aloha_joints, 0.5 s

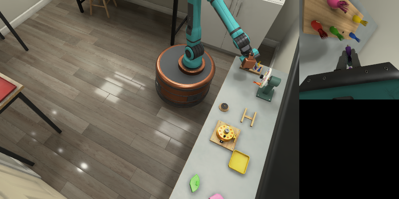R joints 32 -18 132 36 28 -3, 541 -222 876, 70 -10 -71, 61 60 51, 14. Base. Camera 330 -1342 1952, -26 46 -85, 89 45 -3
[0.550, -0.310, 2.305, 0.630, 0.490, -0.052, 0.13, 0.000, 0.000, 0.000]

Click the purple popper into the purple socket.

[0.645, -0.278, 2.279, 0.751, 0.473, 0.919, 0.00, 0.000, 0.000, 0.000]
